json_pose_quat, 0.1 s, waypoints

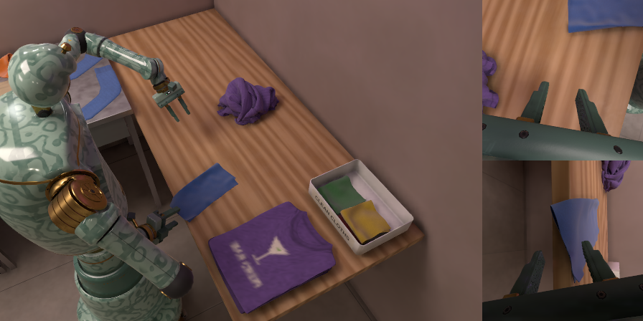R 281 -87 799, 82 39 -41, 36 19 91, 55. L 459 235 952, 26 -45 -85, -97 -12 -23, 40. Base. Camera 191 -871 1984, 27 58 -77, 89 -45 -3
{"right": {"position": [0.281, -0.087, 0.799], "rotation": [0.294, 0.442, 0.713, 0.457], "gripper": 0.055}, "left": {"position": [0.459, 0.235, 0.952], "rotation": [0.081, 0.703, -0.658, 0.258], "gripper": 0.040}, "base": [0.000, 0.000, 0.000]}

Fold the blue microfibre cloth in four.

{"right": {"position": [0.301, -0.071, 0.799], "rotation": [0.292, 0.443, 0.716, 0.454]}, "left": {"position": [0.459, 0.234, 0.952], "rotation": [0.084, 0.703, -0.659, 0.256]}, "base": [0.000, 0.000, 0.001]}
